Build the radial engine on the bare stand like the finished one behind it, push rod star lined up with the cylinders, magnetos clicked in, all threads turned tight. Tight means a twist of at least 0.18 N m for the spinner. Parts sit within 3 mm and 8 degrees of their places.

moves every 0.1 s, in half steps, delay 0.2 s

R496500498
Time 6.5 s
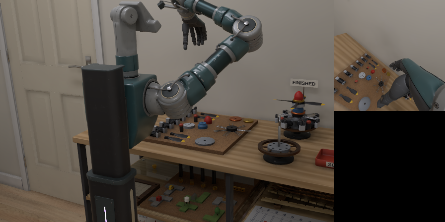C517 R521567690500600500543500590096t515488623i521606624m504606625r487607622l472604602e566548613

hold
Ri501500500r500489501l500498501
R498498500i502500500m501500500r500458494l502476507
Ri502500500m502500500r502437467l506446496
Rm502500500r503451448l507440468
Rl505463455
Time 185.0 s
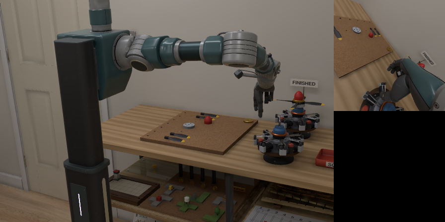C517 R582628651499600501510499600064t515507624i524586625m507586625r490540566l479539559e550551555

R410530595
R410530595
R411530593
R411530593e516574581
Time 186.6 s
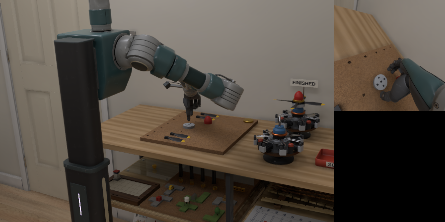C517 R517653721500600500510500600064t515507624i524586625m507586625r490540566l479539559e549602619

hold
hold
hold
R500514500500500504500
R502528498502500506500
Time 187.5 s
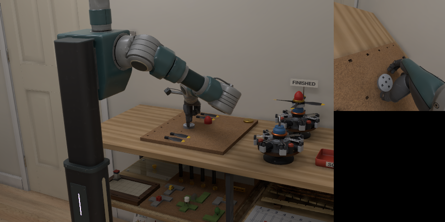C517 R517661721497600501510500600064t515507624i524586625m507586625r490540566l479539559e547606619

R498502500
hold
hold
R498500498t500503500i500497500m500497500
R498502498t500506500i500494500m500495500
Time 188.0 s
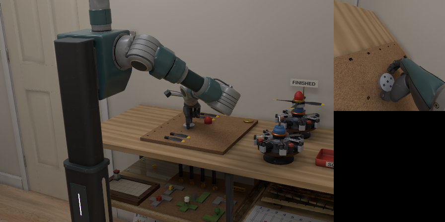C517 R517663721497600501510500600064t515507624i524586625m507586625r490540566l479539559e546607619

Rm500495500
R496502500t500505500i500495500m500495500
Rt500504500i500495500m500495500
Rt500504500i500495500m500495500
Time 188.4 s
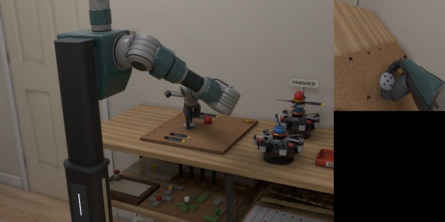C517 R517663721497600501510500600055t515512624i524581625m507582626r490540566l479539559e546607619

Rt500499500i500495500m500495500
Rt500503500i500499500m500498499
Rt500511499i499497500m500496499r500500498l500500499
Rt501518497i499495499m499494498r500500497l500500497
Rt501518497i499493499m499492498
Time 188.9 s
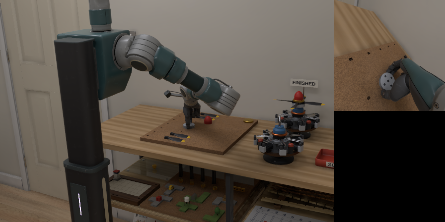C517 R517663721497600501510500600049t515513624i524576625m507578626r490540566l479539559e546607619

Rt501518497i499490499m500490498r500500497l501500497
Rr500500497
Rm500490498r500500497l501501498
R498488498r500500497l500500498
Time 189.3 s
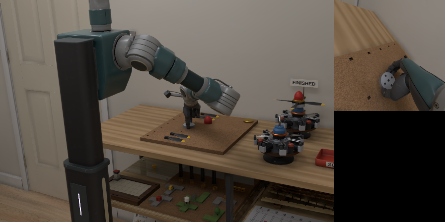C517 R517663721497600501510500600046t515516624i524577625m506578625r490540562l479539556e546607619

R500474498
R509456489r499501497l500500498
R520444475
R542438453500498500500
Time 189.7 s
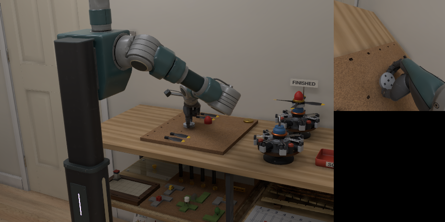C517 R517662721497600500510500600046t515516624i524576626m506578625r491540559l479540554e547606619

R559440434r500501499l500501499e544442429
R572450419
R579454412500498500500
R581460408498496500500i499491498r500502499l500501499
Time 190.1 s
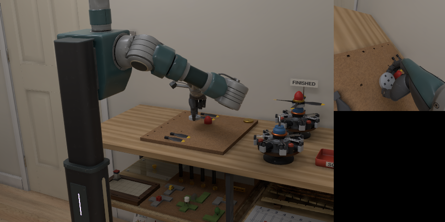C517 R525650712497600501509500600046t515516624i524576626m506578625r490541557l479540552e553598609

R581460408
R581460410500496498500
R581460410
R581462408
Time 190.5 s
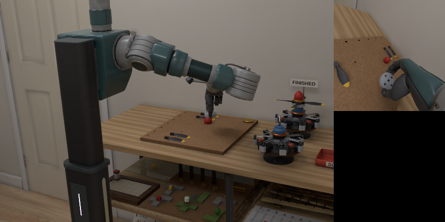C517 R542641694497600500507500600046t515516624i524576625m506578625r490543556l478542551e559584589

R579460408498498500500
R581460408498496500500
R581460410
R581462410500496498500
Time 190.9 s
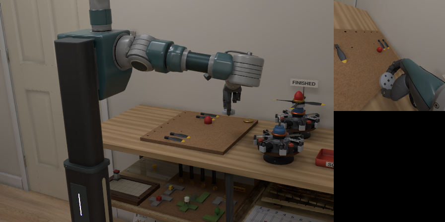C517 R557635678498600501506499600046t515516624i524576625m506578625r490543556l478542551e557568570

R579460410
R579460408
R577462408498498500500
R573466415
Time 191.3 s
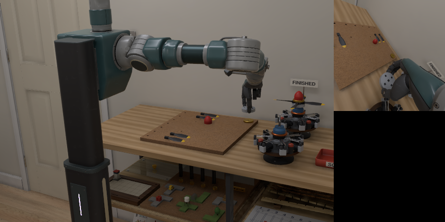C517 R577626657499600501503500600046t515516624i524576625m506578625r490543556l478542551e552554559

R566470425500496500500
R553482436
R542494449
R524508470498500498500
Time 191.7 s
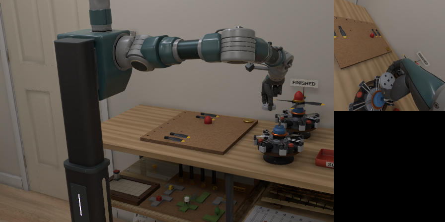C517 R593619639499600500502500600046t515516624i524576625m506578625r490543556l478542551e548548553

R509514487
R498514498
hold
hold
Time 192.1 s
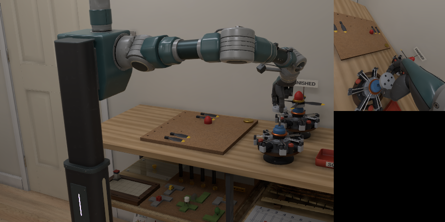C517 R599620632500600500501500600046t515516624i524576625m506578625r490543556l478542551e547548552

hold
R496504494502502502500
R497510490502502504500
R499512492
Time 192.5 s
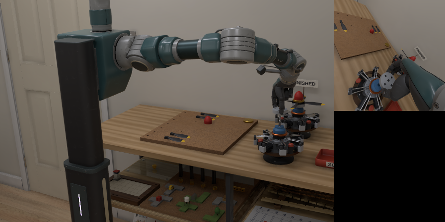C517 R599621632500600500501500600046t515516624i524576625m506578625r490543556l478542551e547548552

R496510498
R496508502
R496508502
R496506500
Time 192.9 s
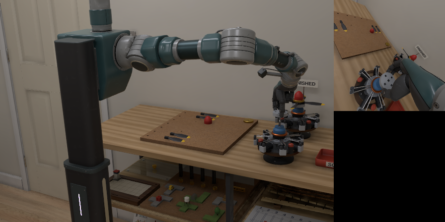C517 R599624631498600501502499600046t515516624i524576625m506578625r490543556l478542551e547548553

R496506500
hold
R496500500
hold
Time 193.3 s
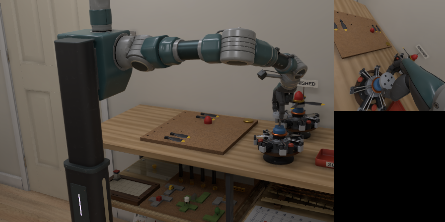C517 R599625631498600501502499600046t515516624i524576625m506578625r490543556l478542551e548549553

hold
R496506500
R496520500
R496532500
R496536500
R496530500
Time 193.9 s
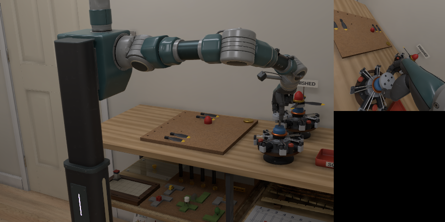C517 R599627631498600501502499600046t515516624i524576625m506578625r490543556l478542551e548549553

R496522500
R494510500
R494506500
hold
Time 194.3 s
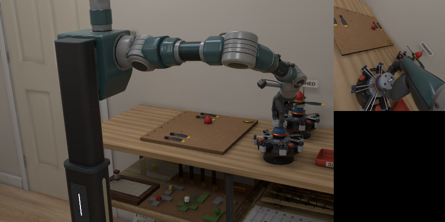C517 R599634631498600501502499600046t514516624i524576625m506578625r490543556l478542551e549551555

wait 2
R496498500t502513498i500493499m500493498
Rt501504500i500498500m500497500
R496496500t500499500i500501500m500501500
R496494500t500499500
R496492500t500499500i500502500m500502500
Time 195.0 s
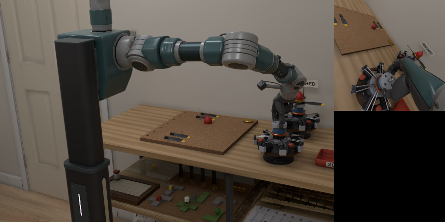C517 R599634631498600501502499600047t514515624i524576625m506578625r490543556l478542551e549551555

R496490500t500498500i500503500m500502500
R498484500t500495500i500506500m500505500r500499501l500499501
R498476500t501493500i500508500m500506500r500499502
R498468500t501495500r500498506l500499504
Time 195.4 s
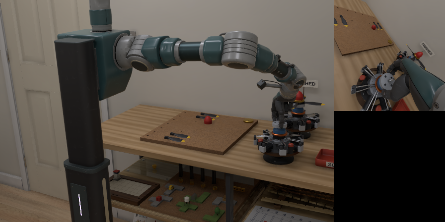C517 R599633631498600501502499600051t514513624i524579625m506580626r490543556l478542551e549551555

R496466500i500503500r500499504l501497505
R498476500l501499506
Rr500498503
Rr500498503l500501503
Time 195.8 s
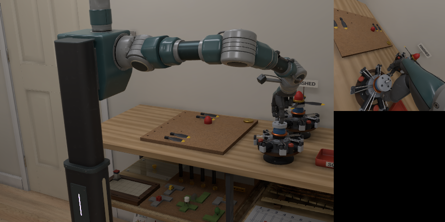C517 R599628631498600501502499600064t514507624i524586625m506586626r490541561l478540554e548549553

Rr500499503l500500502
hold
Rr500501501
Ri499501500
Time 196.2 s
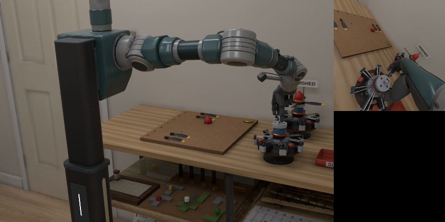C517 R599627631498600501502499600065t515507624i524586625m506586626r490539564l478540559e548549553

Rt501496501i498506501m499488496r500500501
Rt500489500i495513500m499470482
Rt500484499i493515499m500463463r500500501
Rt500486498i494512497m501473461
Rm501488473
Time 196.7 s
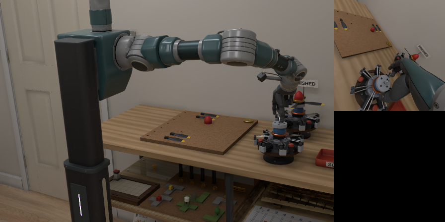C517 R599627631498600501502499600065t515502625i521594626m505571619r490540565l478539560e548549553

Ri499502499
Rm500499494
Rm500500495
hold
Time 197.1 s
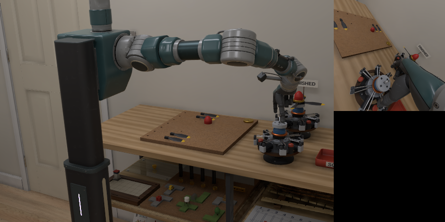C517 R599627631498600501502499600071t515488623i516605623m506543579r490540566l478539560e548549553

hold
R496498500
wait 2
R496486504t500509502i499489502
R491474511502502500500t500515502i499483500
R481470533502504500500t500515499i500484495
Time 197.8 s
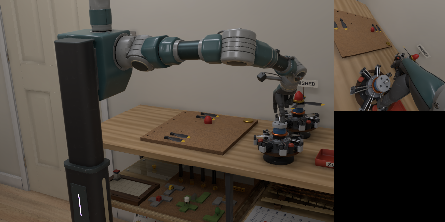C517 R599627631498600501502499600071t515488623i516605623m506543574r490540566l478539560e548549553

R470478556500504500500t500511495i500487488
R459496585500506500500t500509488i501489484
R450514604502510498500t501510484i501490489
R445526616502512498500t501510487i502490495
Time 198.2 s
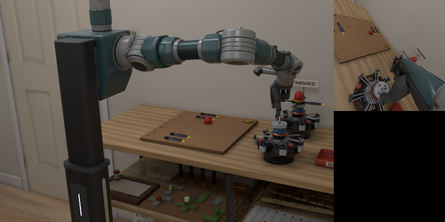C517 R596622637498600501504499600043t515505623i515584619m506543574r490540566l478539560e548549554

R443530620502512498500t501512493i501491499
R441534620502512500500t501511498i501495500
R441534620502514500500i500498500
R441534618502516498500t500502499i501495498m500500499r500501499l501500499
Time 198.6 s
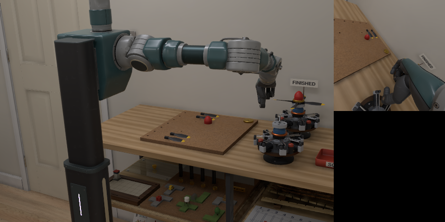C517 R586627660498600502511498599023t516519607i517571608m506543574r490540566l478539560e554559562

R441534620502516496500t499495500i500498500m500500501r500501500l501500500
R441534618502516498500t500501500i500498500m500500501e511570597
R443534618502516498500i500500501r500500501
R443534618502516498500t501504500
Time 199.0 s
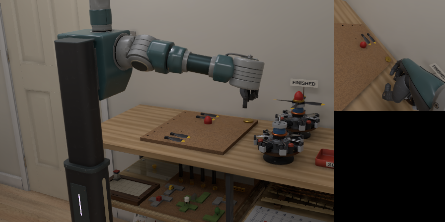C517 R574634684499600503521497598016t517524606i518566607m506543574r490540565l479539559e559575578

R441536618502516496500t501505498i501494498m500500499r500500499l500500499
R441534616502514496500t501512495i502487494m500500497r500500497l500500497
R441534616502514498500t500501500i500499500m500501500r499500500l500499500
R443534616500514498500t500497502i499506503m500500501l500500501
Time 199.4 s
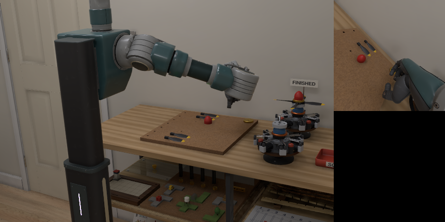C517 R564640706499600504531496595013t517527606i518566608m506543574r491540566l479539560e558589601

R443534618500514496500m500500502r500500502l500500502e451534623
R441534616502514496500t500497501e443524620
R443532614502512498500i500501500
R448532606502510498500
